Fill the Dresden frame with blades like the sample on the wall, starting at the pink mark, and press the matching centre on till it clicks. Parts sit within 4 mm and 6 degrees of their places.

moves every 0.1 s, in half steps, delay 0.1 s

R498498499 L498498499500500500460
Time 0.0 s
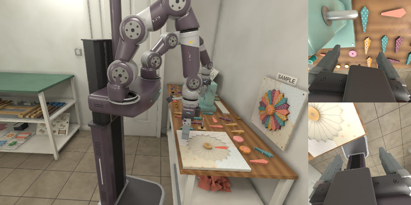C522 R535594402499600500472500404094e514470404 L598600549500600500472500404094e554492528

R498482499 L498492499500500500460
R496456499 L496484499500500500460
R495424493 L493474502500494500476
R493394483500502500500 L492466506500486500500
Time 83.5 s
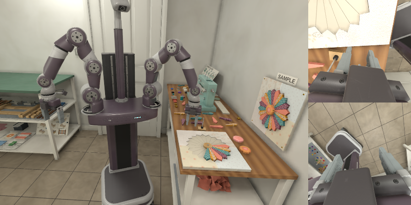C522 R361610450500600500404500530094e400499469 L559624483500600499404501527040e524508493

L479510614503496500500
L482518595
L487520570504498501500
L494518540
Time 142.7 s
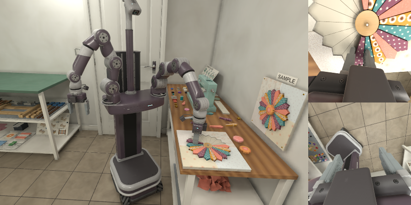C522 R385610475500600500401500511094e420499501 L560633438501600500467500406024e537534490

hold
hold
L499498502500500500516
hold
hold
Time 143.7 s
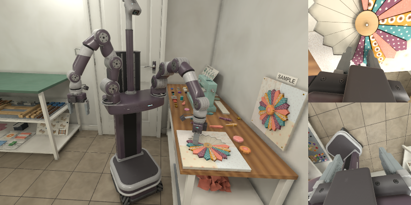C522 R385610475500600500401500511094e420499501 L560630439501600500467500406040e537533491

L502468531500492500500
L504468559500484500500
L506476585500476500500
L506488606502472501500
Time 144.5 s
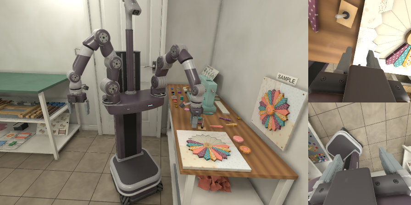C522 R385610476500600500401500511094e420499501 L563624477500600499504499400040e536514514

L508498626503464500500
L509500624503466500500
L509500624502466501500
L508500626502464501500
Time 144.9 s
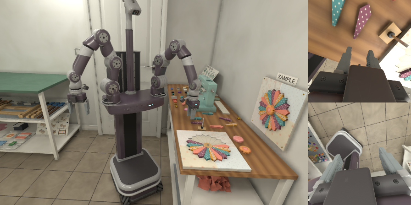C522 R385610476500600500401500511094e420499501 L566624508500600498533498406040e536508529

L509500624503464500500
L509500624503464500500
L509498624503464500500
L509498624504464501500
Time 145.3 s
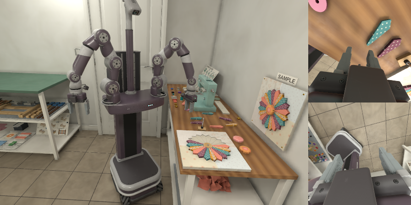C522 R385610476500600500401500511094e420499501 L568624532500600498555498416040e535506543

L511500623504464501500
L511500623503466500500
L511500625504466498500
L511500625506464500500
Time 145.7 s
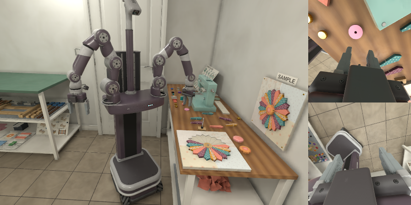C522 R385610476500600500401500511094e420499501 L570624559500600498575499434040e536506554

L509500624504464501500
L509504621504466501500
L510510614504468501500
L508518594504472501500
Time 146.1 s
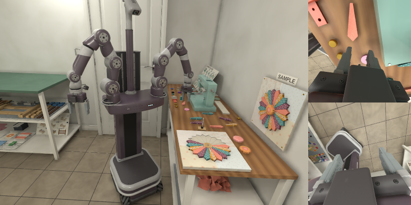C522 R385610476500600500401500511094e420499501 L573626587500600499591500458040e540509567

L505522571503480500500
L504520541503488500500
L503514518
L500508506
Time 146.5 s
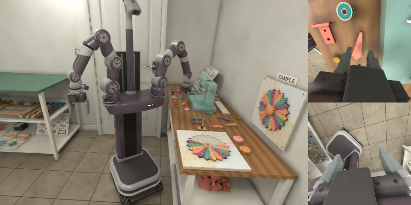C522 R385610476500600500401500511094e420499501 L573629595500600499594500465040e543513574

hold
hold
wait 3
L500498497
hold
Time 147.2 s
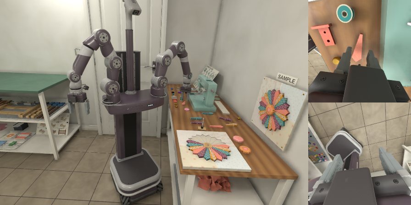C522 R385610476500600500401500511094e420499501 L573630595500600500594500465040e543513574

hold
hold
L495520496500498500500
L494538495
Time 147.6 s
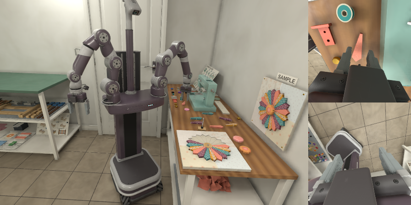C522 R385610476500600500401500511094e420499501 L573633595500600500594500465040e544514575

L497534497
L498520499
L498508499
hold
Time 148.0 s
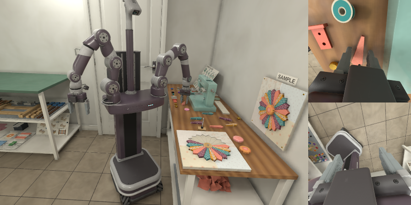C522 R385610476500600500401500511094e420499501 L572637595500600500594500466040e547517577

hold
L498498499500500500479
hold
hold
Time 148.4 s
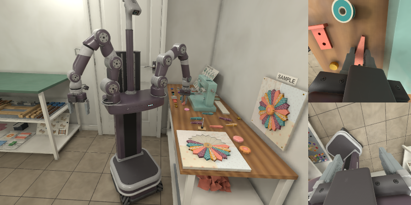C522 R385610476500600500401500511094e420499501 L572637595500600500594500466025e547517577

L501500498
L501492498500500500493
L500480500500500500504
L498466493500502500500
L499452480500506500500
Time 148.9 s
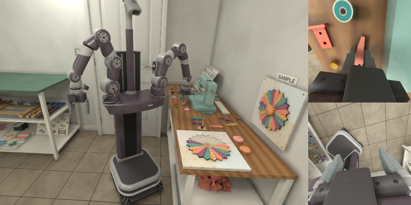C522 R385610476500600500401500511094e420499501 L572633594500600500594500465024e544515575

L497452458500516500500
L493460431500526500500
L493474407497532500500
L492488390497538500500
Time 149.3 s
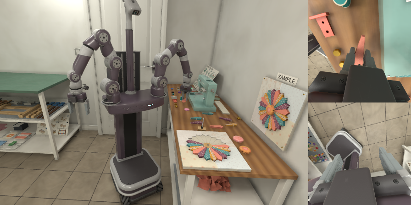C522 R385610476500600500401500511094e420499502 L571625583500600501588500452024e538508564

L490498383497542500500
L490500380497544500500
L491500382497542500500
L491500382497542500500
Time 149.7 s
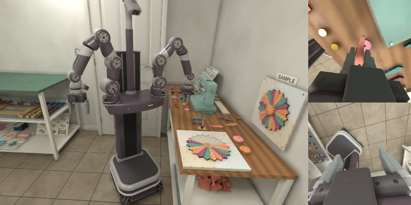C522 R385610476500600500401500511094e420499502 L569624555500600501566501424024e535506552

L490500380497544500500
L491500379496544502500
L492500380496542502500
L492500380497542500500
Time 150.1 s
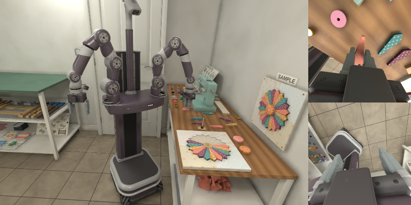C522 R385610476500600500401500511094e420499502 L567624528500600501538501407024e535506540

L491500379497544500500
L491500382496542502500
L491500382496542502500
L491500382496544502500
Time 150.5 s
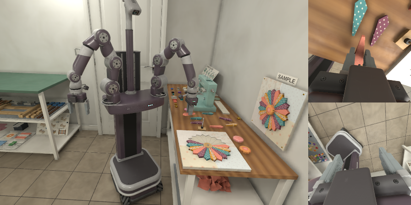C522 R385610476500600500401500511094e420499502 L565624502500600501506501400024e536509528

L492500380497544500500
L492500380497542500500
L491500382497542500500
L490500380497542500500
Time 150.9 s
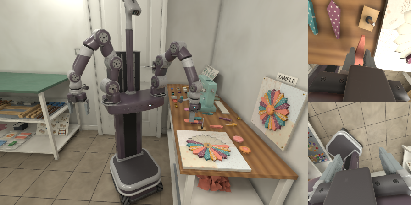C522 R385610476500600500401500511094e420499502 L563624479500600501477501403024e536514513

L491502382497542500500
L493506386497542500500
L494512400497536500500
L494518421497528500500
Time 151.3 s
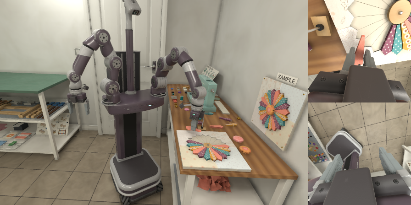C522 R385610476500600500401500511094e420499502 L561625454501600500448501414024e536523499

L496520449497520500500
L498516475
L499510492498504499500
hold
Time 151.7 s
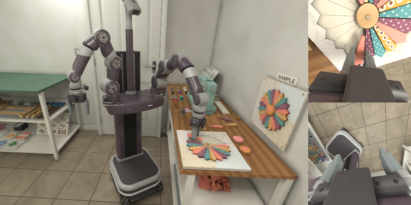C522 R385610475500600500401500511094e420499501 L560628444500600500438500421024e537529494

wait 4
L500498503
hold
L500498503
hold
hold
L503508503499500502500
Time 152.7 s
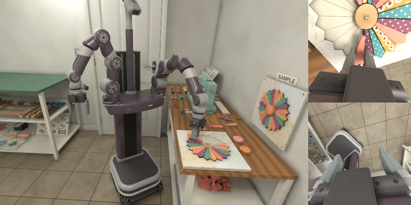C522 R385610476500600500401500511094e420499501 L560629444501600499438500422024e537529494

L504516501499498502500
L507516498
L507512495
L507506495
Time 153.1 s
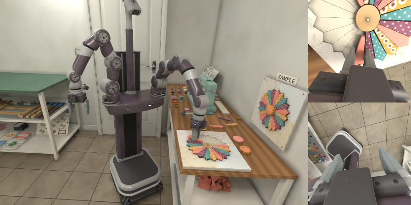C522 R385610476500600500401500511094e420499501 L561632444500600499439499421024e538531493

L507502495
L504498498
hold
hold
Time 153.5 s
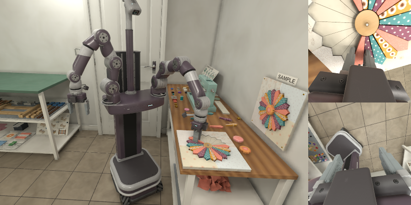C522 R385610476500600500401500511094e420499501 L562633443500600499439499421024e539532493

L499498502500500500516
hold
hold
hold
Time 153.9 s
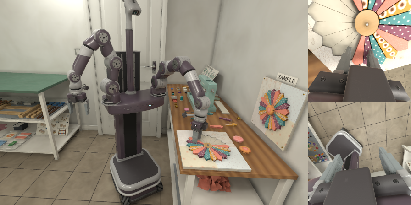C522 R385610476500600500401500511094e420499501 L562633443500600499439499421040e539532493

L502494501
L502476501
L500454503
L500430516500496500500
L503416534502490501500
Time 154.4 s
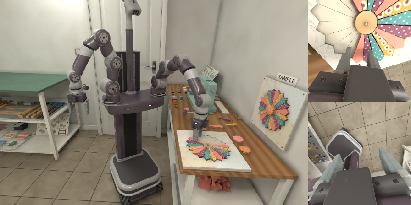C522 R385610475500600500401500511094e420499501 L562626443500600499439499421040e537526496

L506424561502482501500
L508444589502472501500
L511470613502464501500
L512490627502460501500
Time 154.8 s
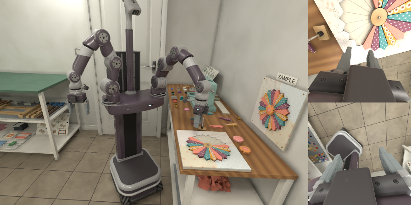C522 R385610476500600500401500511094e420499501 L564611458500600499453499412040e535514511

L511498631502458501500
L510500630503458500500
L510500630503458500500
L511500631503458500500
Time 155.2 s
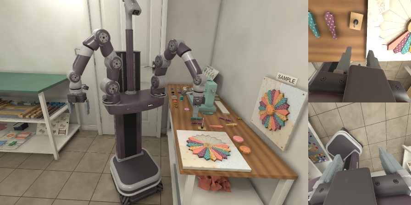C522 R385610476500600500401500511094e420499501 L567611490500600498487498401040e532506527

L512500630504458501500
L512500630504458501500
L510500630503460500500
L510500630503458500500
